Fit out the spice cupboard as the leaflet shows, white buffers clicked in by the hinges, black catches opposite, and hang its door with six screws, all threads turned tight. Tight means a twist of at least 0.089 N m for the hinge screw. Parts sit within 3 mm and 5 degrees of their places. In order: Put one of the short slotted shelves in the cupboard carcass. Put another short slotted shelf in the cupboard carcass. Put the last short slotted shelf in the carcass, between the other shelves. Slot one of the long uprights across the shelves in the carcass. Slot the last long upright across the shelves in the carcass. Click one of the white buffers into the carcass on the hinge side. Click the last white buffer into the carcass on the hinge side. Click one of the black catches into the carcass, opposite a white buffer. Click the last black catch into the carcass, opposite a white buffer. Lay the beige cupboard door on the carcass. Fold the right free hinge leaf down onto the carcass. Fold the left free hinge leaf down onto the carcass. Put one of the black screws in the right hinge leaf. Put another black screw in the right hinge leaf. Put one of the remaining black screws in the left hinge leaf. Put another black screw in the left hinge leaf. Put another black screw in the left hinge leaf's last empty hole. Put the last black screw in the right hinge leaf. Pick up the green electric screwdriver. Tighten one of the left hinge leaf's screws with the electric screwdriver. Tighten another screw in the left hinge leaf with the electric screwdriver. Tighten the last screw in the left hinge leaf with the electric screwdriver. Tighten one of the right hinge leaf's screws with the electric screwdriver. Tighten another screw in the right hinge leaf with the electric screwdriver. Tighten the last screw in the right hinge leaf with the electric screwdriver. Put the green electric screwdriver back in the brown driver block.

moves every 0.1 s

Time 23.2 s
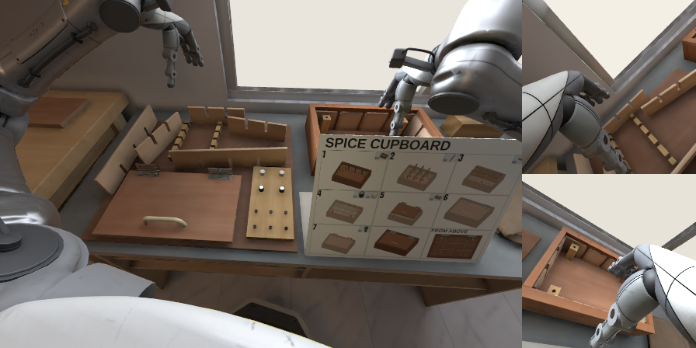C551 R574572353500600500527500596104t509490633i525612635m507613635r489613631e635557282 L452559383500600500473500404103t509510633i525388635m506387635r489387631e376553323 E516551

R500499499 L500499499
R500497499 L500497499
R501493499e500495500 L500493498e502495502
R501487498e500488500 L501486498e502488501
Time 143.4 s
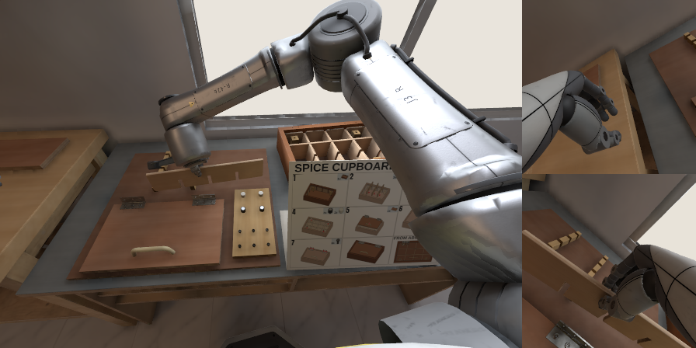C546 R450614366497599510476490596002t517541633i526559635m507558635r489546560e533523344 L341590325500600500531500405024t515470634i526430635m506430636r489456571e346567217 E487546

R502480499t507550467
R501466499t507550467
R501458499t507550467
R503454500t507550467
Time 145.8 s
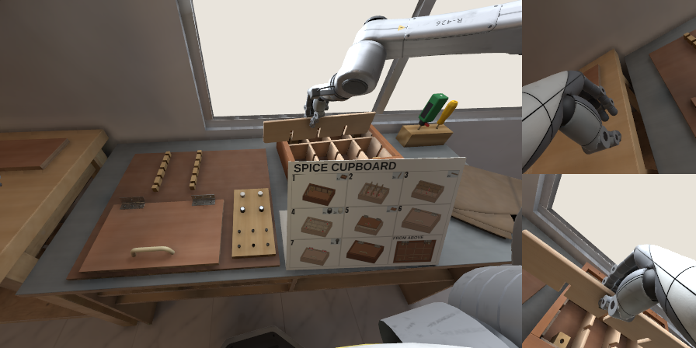C546 R541586392498599511479489597002t517541633i526559635m507558635r489546560e616511317 L341590325500600500531500405024t515470634i526430635m506430636r489456571e345568217 E487546

R551501513500501500500t506549468e523509480
R549502513t506549468e519508483
R545505512501501500500t506549468
R536511510t506549468
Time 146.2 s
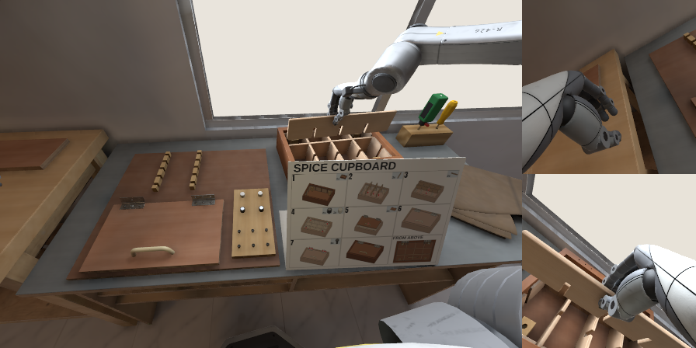C546 R560588398498599511480489597002t517541633i526559635m507558635r489546560e625514309 L341590325500600500531500405024t515470634i526430635m506430636r489456571e345568217 E487546

R525519506t506549468
R514523503t506549468
R505524500t506549468
R501517499t506549468
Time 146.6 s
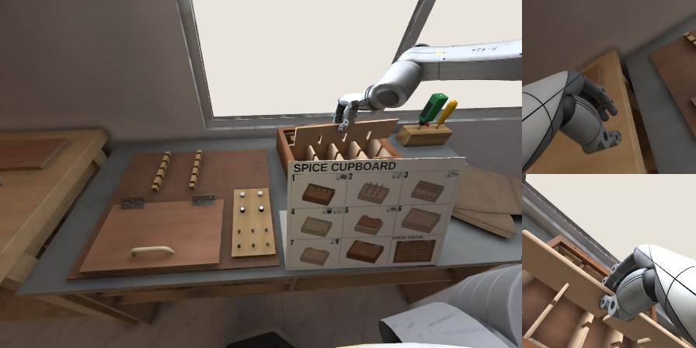C546 R565598399498599511480489597002t517541633i526559635m507558635r489546560e626518309 L341590325500600500531500405024t515470634i526430635m506430636r489456571e345568217 E487546

R500508498t506549468
Rt506549468
Rt506549468
Rt506549468
Rt505549468
Rt505549468
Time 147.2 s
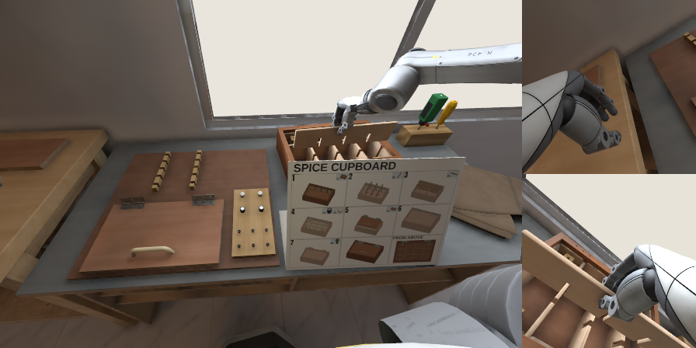C546 R565599399498599511480489597002t517541633i526559635m507558635r489546560e626518309 L341590325500600500531500405024t515470634i526430635m506430636r489456571e345568217 E487546

R500499499t505549468
R499499499t505549468
Rt505549468
Rt505549468
Rt505549468
R501499499500500499500t505549468
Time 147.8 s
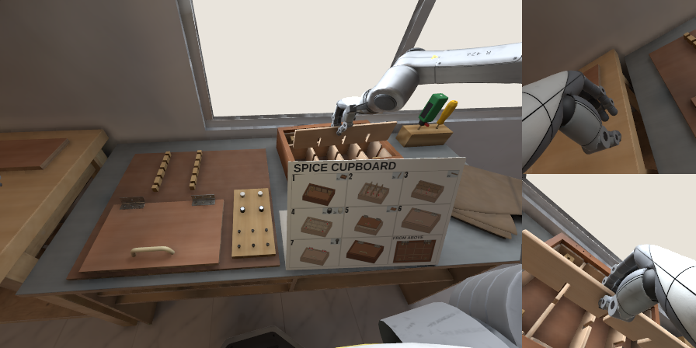C546 R565599399498599511480489597002t517541633i526559635m507558635r489546560e626518310 L341590325500600500531500405024t515470634i526430635m506430636r489456571e345568217 E487546

R500503499500500498500t505549468
R500506498500499497500t505549468
R500509498500499497500t505549469
R500509499t505549469m497474481
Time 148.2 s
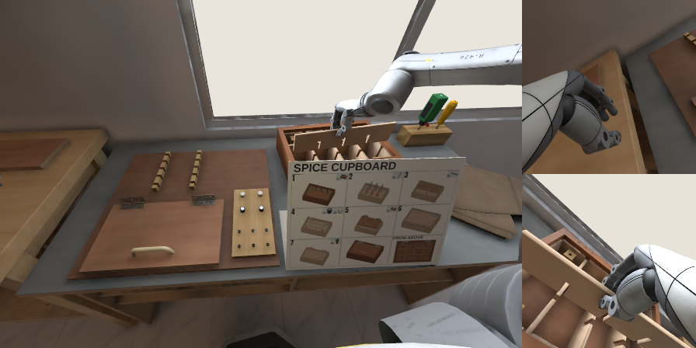C546 R565602399501599511479490597002t517540633i526559635m507558635r489546560e625519311 L341590325500600500531500405024t515470634i526430635m506430636r489456571e345568217 E487546

R500508499t505549469
R499506498t505549469
R499504498t505549469
R499502499500500501500t505549469
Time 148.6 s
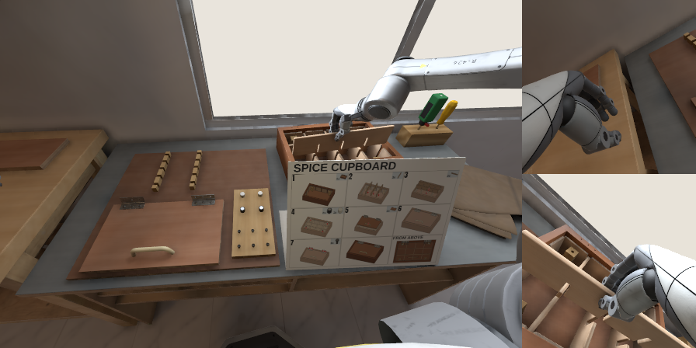C546 R564605399501599511479490597002t517540633i526559635m507558635r489546560e625520312 L341590325500600500531500405024t515470634i526430635m506430636r489456571e345568217 E487546

R500504499500500502500t505549469
R502506499500500503500t505549469
R502510499t505549469
R502512499t504549469
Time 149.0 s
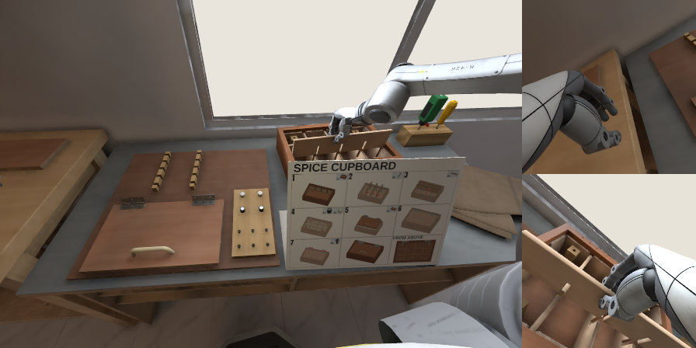C546 R564608399498599511479489597002t517540633i526559635m507558635r489546560e625521312 L341590325500600500531500405024t515470634i526430635m506430636r489456571e345568217 E487546

R501509499t504549469
Rt504549469
Rt504549469
Rt504549469
Rt504549469
Rt504549469
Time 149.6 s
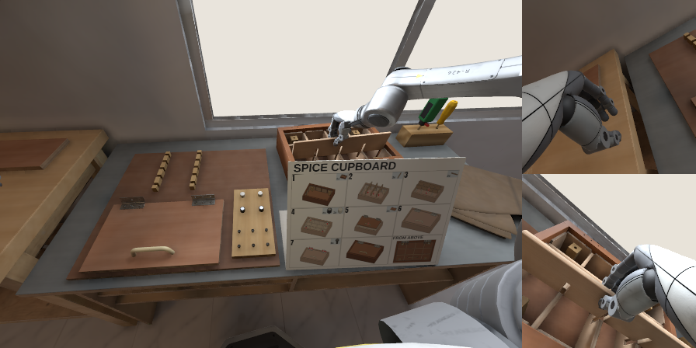C546 R565610399498599511479489597002t517540633i526559635m507558635r489546560e625522313 L341590325500600500531500405024t515470634i526430635m506430636r489456571e345568217 E487546

R500503499t504549469e496499504
R500510499t504549469e494501507
R500516499t504549469
R501520499t504548469
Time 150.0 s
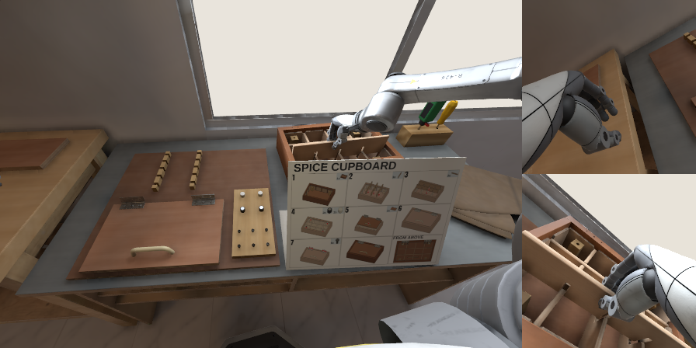C546 R565615399498599511480489597002t517540633i526559635m507558635r489546560e624523315 L341589325500600500531500405024t515470634i526430635m506430636r489456571e345568217 E487546

R501521499t504548469
R501522499t504548469
R500522499t504549469
R501522499t504549469
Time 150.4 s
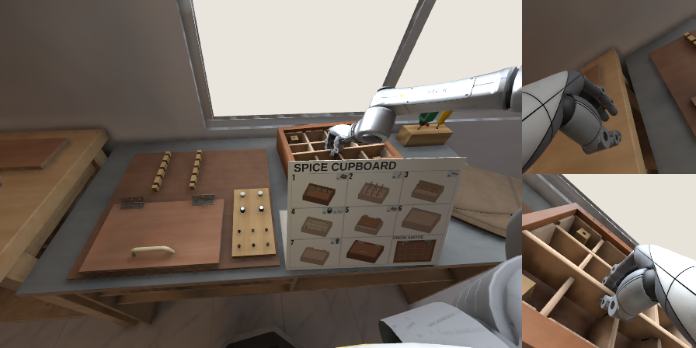C546 R565624399498599511479489597002t517540633i526559635m507558635r489546560e622527318 L341589325500600500531500405024t515470634i526430635m506430636r489456571e345568217 E487546

R500516499t504548469
Rt504548469
Rt504548469
R501500499t504549469
Rt504548469
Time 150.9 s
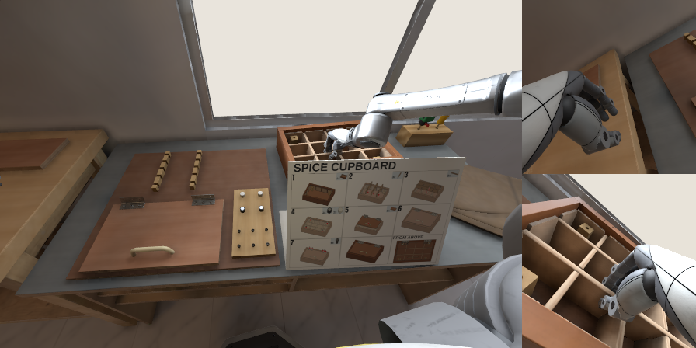C546 R565628399498599511480489597002t517540633i525559635m507558635r489546560e622529319 L341589325500600500531500405024t515470634i526430635m506430636r489456571e345568217 E487546

Rt500527488i497486494m498486492
Rt500499500i500499500m500499500
Ri500501500m501500500
Rm503501500
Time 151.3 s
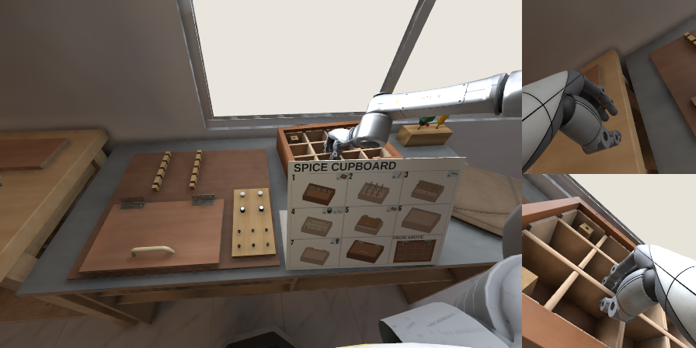C546 R565627399498599511479489597006t516538634i526560636m506559636r489546560e622529319 L341590325500600500531500405024t515470634i526430635m506430636r489456571e345568217 E487546

Rt500501499i500501499m501501499
Rt500500499m500501499
Rt499497500i500505500m500505500r500500501
R500499499500500501500t499493500i500509500m500510500r500498505
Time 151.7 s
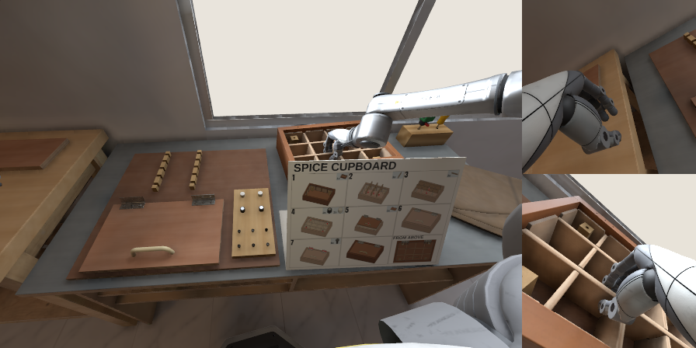C546 R565628399499599511479489597009t516537633i526562635m507562635r489546560e622529319 L341589325500600500531500405024t515470634i526430635m506430636r489456571e345568217 E487546

Rt499492501i500510500m500510500r500497507
Rt499495501i500506500m500506500r500497507
Rt500499500i500502500r500499506
Rt500501500
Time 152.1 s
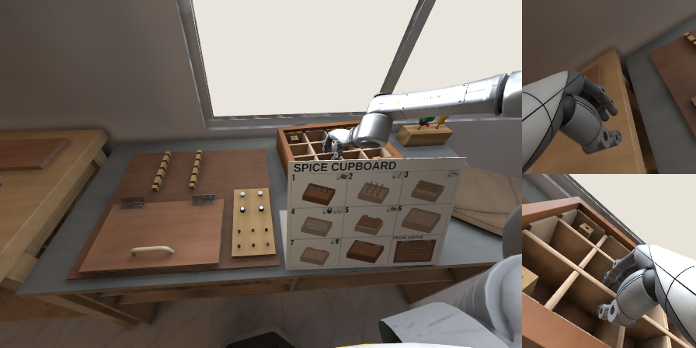C546 R565628399498599511480489597025t515530634i526571635m507571635r489543569e622529319 L341589325500600500531500405024t515470634i526430635m506430636r489456571e345568217 E487546

R500492499
R500479499r500500501
R502468499500502500500
R504464498500504500500
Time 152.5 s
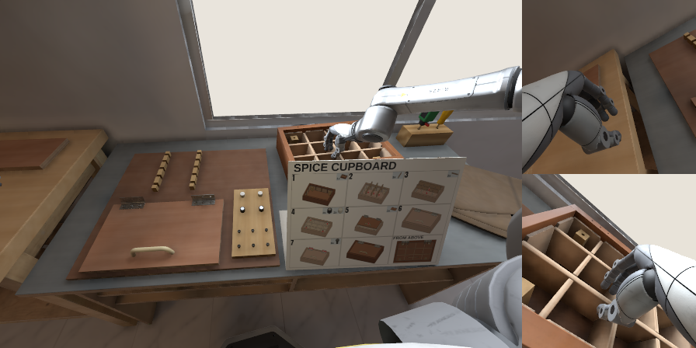C546 R565621399498599511481489597024t515531634i526571635m507571635r489543571e623526317 L341589325500600500531500405024t515470634i526430635m506430636r489456571e345568217 E487546

R508470497499508500500
R514482497499514500500e501490495
R518493497498518501500
R519498498498520501500
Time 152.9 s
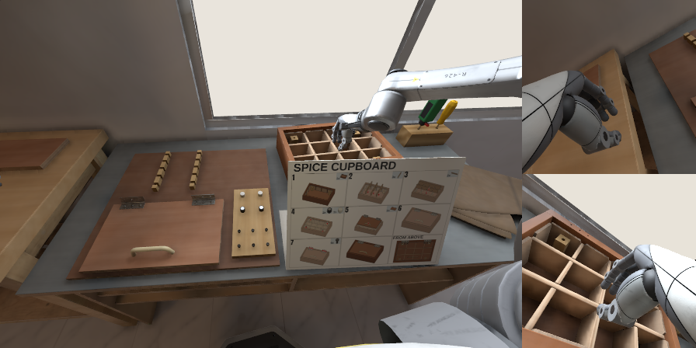C546 R570612398499600510498490600024t515531634i526571635m507571635r489543571e624522313 L341589325500600500531500405024t515470634i526430635m506430636r489456571e345568217 E487546

R520499497498520501500
R520499497499520500500
R520500496499520500500
R519500496499521500500
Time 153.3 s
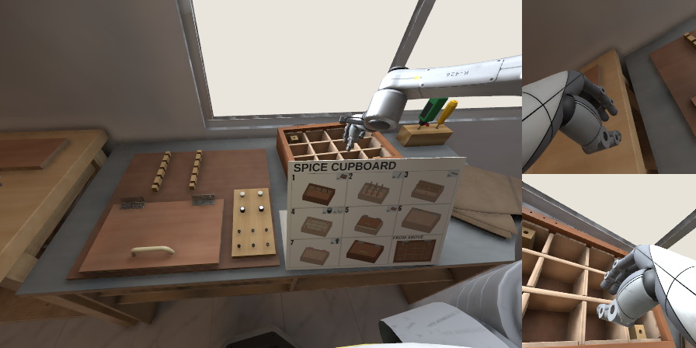C546 R578612397500600508527493596024t515531634i526571635m507571635r489543571e625522313 L341589325500600500531500405024t515470634i526430635m506430636r489456571e345568217 E487546

R519500497498521500500
R519499498498520500500
R520499497498520501500
R520499496499520501500
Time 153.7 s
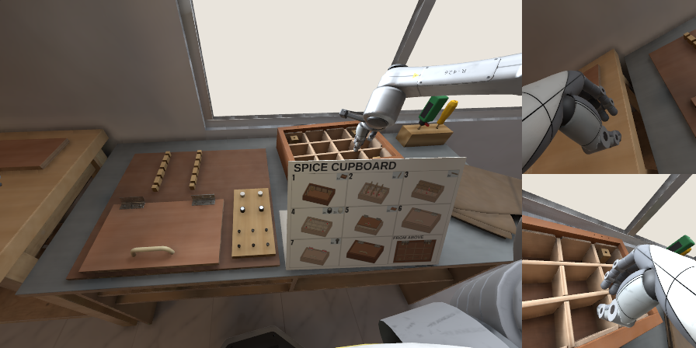C546 R586612396501600505554496584024t515531634i526571635m507571635r489543571e624522314 L341589325500600500531500405024t515470634i526430635m506430636r489456571e345568217 E487546

R520500497499520500500
R519500497498520500500e493499508
R519500497498520500500
R519499497499520501500
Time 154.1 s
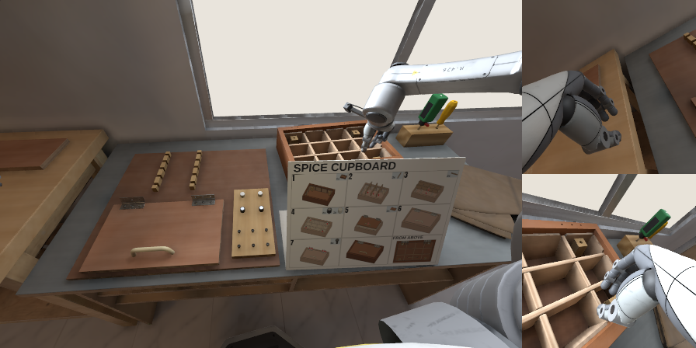C546 R594613395501600503575498566024t515531634i526571635m507571635r489543571e623522316 L341590325500600500531500405024t515470634i526430635m506430636r489456571e345568217 E487546

R521500496499520501500
R521501496498520500500
R518506496498517500500
R513514496499511500500
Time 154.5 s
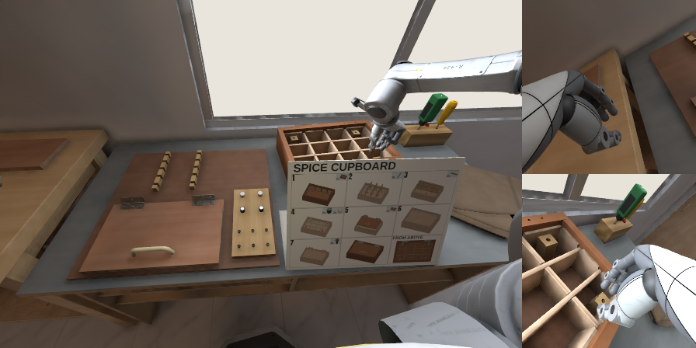C546 R602614394500600500591500542024t515531634i526571635m507571635r489543571e622524317 L341590325500600500531500405024t515470634i526430635m506430636r489456571e345568217 E487546

R509517494499506500500
R506512491500503500500
R504505488
R503500487
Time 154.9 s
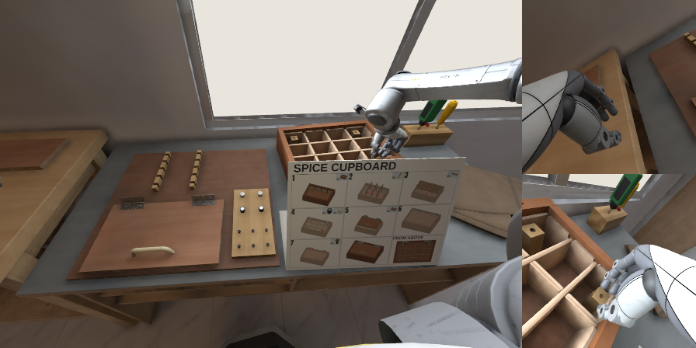C546 R605619391500600500593500537024t515531634i526571635m507571635r489543571e622526317 L341590325500600500531500405024t515470634i526430635m506430636r489456571e345568217 E487546

R502499486
R503500484
R504500481m498497499
R505500480t500497500
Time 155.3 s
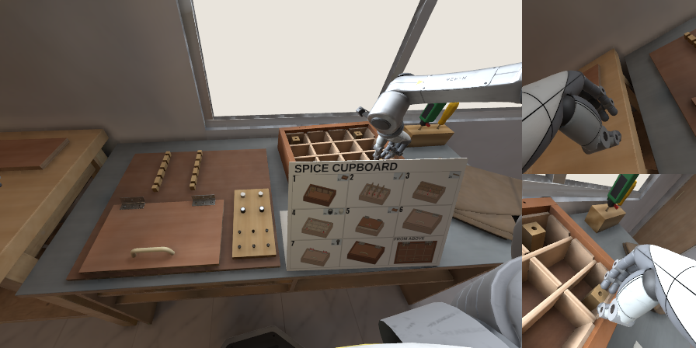C546 R605619386500600501593500537023t516532634i526571635m508573636r489543571e625525313 L341590325500600500531500405024t515470634i526430635m506430636r489456571e346568216 E487546

R504498486t499497501m498496499
R502495497m500498500
R499488504t499497501m501500500
R496478507
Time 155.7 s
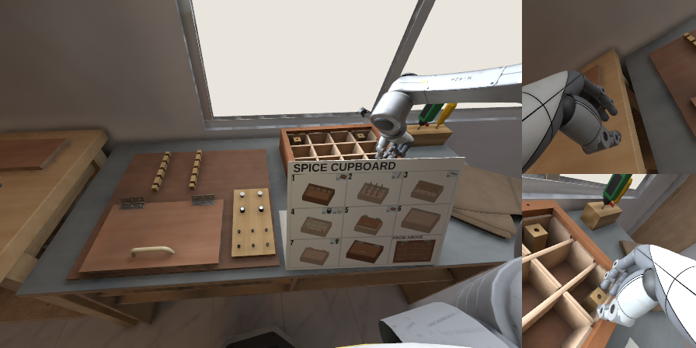C546 R605617385500600500593500537024t515530635i526571635m507569635r489543571e626524313 L341590325500600500531500405024t515470634i526430635m506430636r489456571e345568217 E487546

R495474507t500500499m500501500
R495475506e495489501
R497483503t500501500e496492501
R498491501
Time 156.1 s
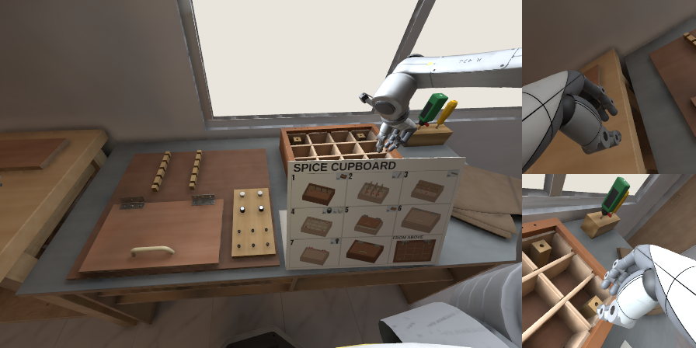C546 R603607387500600500593500537025t515530634i526571635m507570635r489543571e625520312 L341590325500600500531500405024t515470634i526430635m506430636r489456571e345568217 E487546

hold
hold
hold
Rt500499500i500502501
Rt498491502i498512503m499493496
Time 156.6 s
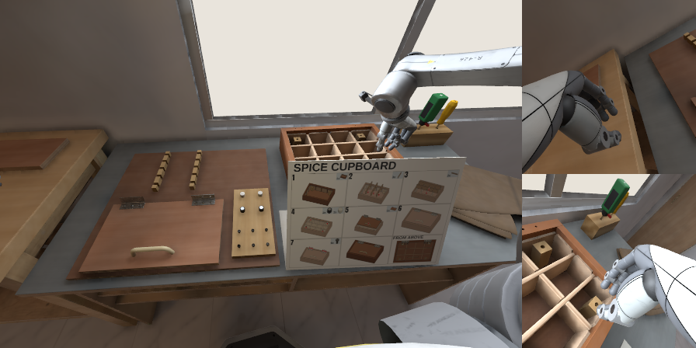C546 R603607387500600500593500537025t515530634i526573636m507570635r489543571e625520312 L341589325500600500531500405024t515470634i526430635m506430636r489456571e345568217 E487546

Rt496476502i496526503m499478474
Rt494466499i495534499m500476455
Rt495469497i492528496m501486458
Rm501499474
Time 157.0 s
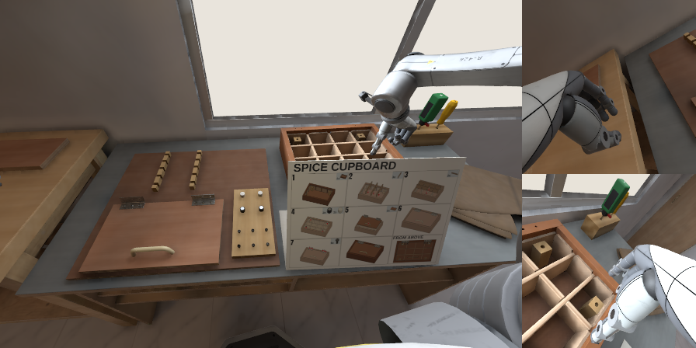C546 R603607387500600500593500537067t509495634i518609636m506546588r489543571e625520312 L341589325500600500531500405024t515470634i526430635m506430636r489456571e345568217 E487546

Rm501501489
Rm500500495
Rm500500497
R494499498500499500500t501505501i500497501
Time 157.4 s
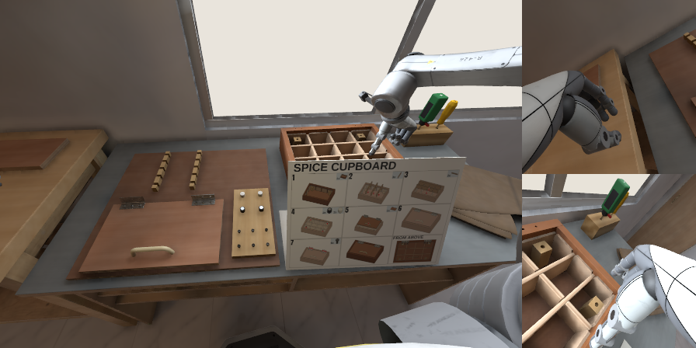C546 R603607387500600500593500537072t509490633i516610635m507547581r489543571e625520312 L341589325500600500531500405024t515470634i526430635m506430636r489456571e345568217 E487546

R482499495500498500500t501509501i500493501
R468500491500496500500t502511500i500490500
R456500488500494500500t502510500i500490500
R448500487500494500500t502509500i500491500
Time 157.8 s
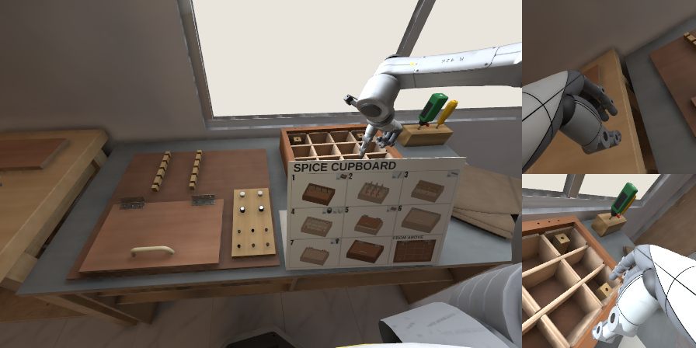C546 R589607384500600500590500543053t511503634i516598636m507547580r489543571e622520316 L341589325500600500531500405024t515470634i526430635m506430636r489456571e345568217 E487546

R445500487500494500500t502510500i500491500
R445500486500493500500t502511500i500490500e474497523
R446500486500493500500t502511500i500491499
R446500486499493500500t502510500i500490500
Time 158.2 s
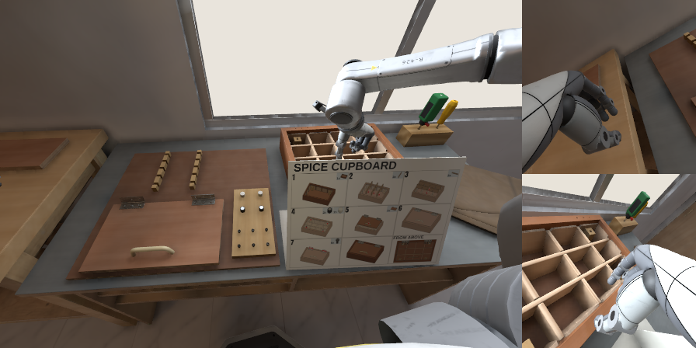C546 R566607379501600501586499551034t513516634i516586635m507547580r489543571e612519324 L341589325500600500531500405024t515470634i526430635m506430636r489456571e345567217 E487546

R446500486499494501500t502509500i500490500
R446501486500494501500t501508500i500489500
R446501487500493501500t501507500
R446500486499493500500t501507500i500495500e460499522
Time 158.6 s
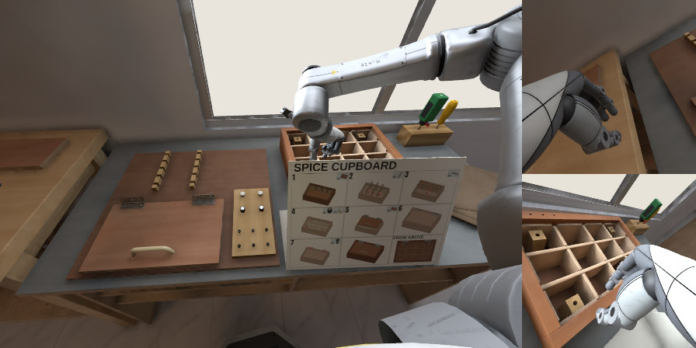C546 R543608373500600500581500559019t515526634i517575635m507547580r489543571e598520334 L341589325500600500531500405024t515470634i526430635m506430636r489456571e345567217 E487546

R446500486499493500500t500502500i499496500
R447501486500494500500t501503500i500497500
R448501487500494501500t500503499i500495499
R449501487500493501500t501514497i502485496m500500497r500501498
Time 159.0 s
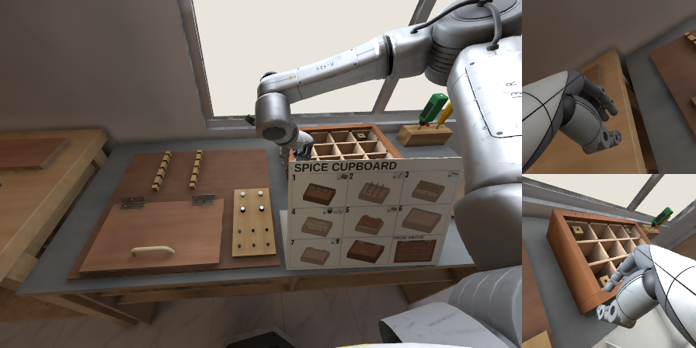C546 R521608368501600500575500566012t515530634i517570635m507547580r489543571e580520342 L341590325500600500531500405024t515470634i526430635m506430636r489456571e346568217 E487546

R450503487500493501500t500501500i500499500m500500501r500500501
R452505487500494501500t500504499i501495499m500500499r501500500
R453506488500495501500t499494502i499508502m500500502r500500501
R455509489500495500500
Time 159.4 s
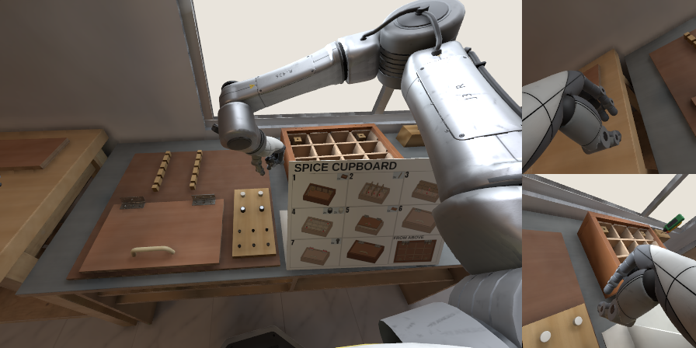C546 R501611363500600500569500572008t516533634i517567635m507547580r489544571e562523346 L341590325500600500531500405024t515470634i526430635m506430636r489456571e346567217 E487546

R458513489500494500500
R463518490500495501500
R469524491500496501500
R478527493500497501500
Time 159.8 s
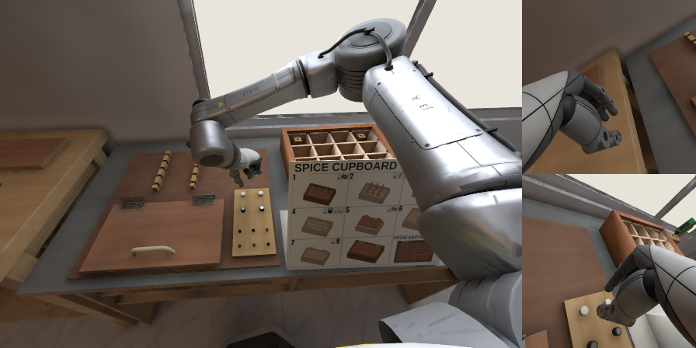C546 R486619359501600499564500577012t515530634i517571635m507547580r489544571e546530347 L341589325500600500531500405024t515470634i526430635m506430636r489456571e346567217 E487546

R490526496
R498518499
R501509499
hold
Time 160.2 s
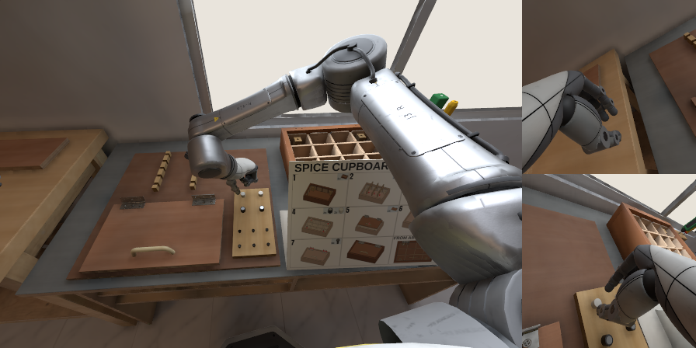C546 R484626359500600499564500577012t515530634i517571635m507547580r489544571e542535348 L341589325500600500531500405024t515470634i526430635m506430636r489456571e346567217 E487546

hold
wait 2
R502499500
R503499500
hold
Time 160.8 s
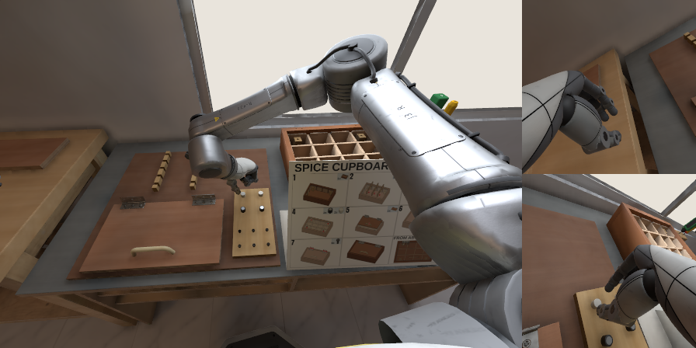C546 R484626359500600500564500577012t515530634i517571635m507547580r489544571e543535348 L341590325500600500531500405024t515470634i526430635m506430636r489456571e346567217 E487546

hold
hold
R501507499
R501515499
